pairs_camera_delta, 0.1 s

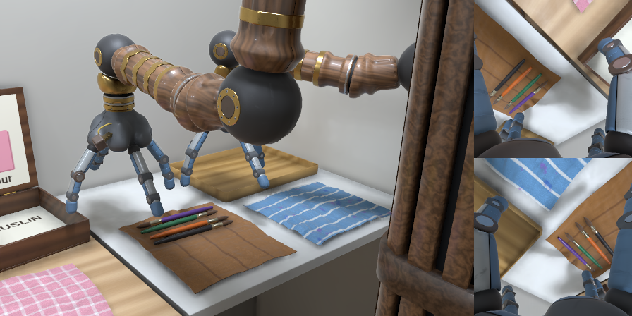R -30 29 1200, -3 95 32, -79 17 -58, 195, tips 0 -109 179, 144 0 159, 0 109 179, -145 0 159. L -236 73 1050, -3 94 33, -79 18 -58, 195, tips 0 109 179, 145 0 158, 0 -109 179, -146 0 157. Camera 516, 3 -95 -32

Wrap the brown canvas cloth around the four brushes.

R: position x=-1 y=+0 z=+1 grip=-19 thumb thumb_x=+0 thumb_y=+12 thumb_z=+0 index index_x=+2 index_y=+0 index_z=-1 middle middle_x=+0 middle_y=-11 middle_z=+0 ring ring_x=-2 ring_y=+0 ring_z=-1 | L: position x=+0 y=+1 z=+1 grip=-18 thumb thumb_x=+0 thumb_y=-12 thumb_z=+0 index index_x=+0 index_y=+0 index_z=+0 middle middle_x=+0 middle_y=+11 middle_z=+0 ring ring_x=+1 ring_y=+0 ring_z=+0
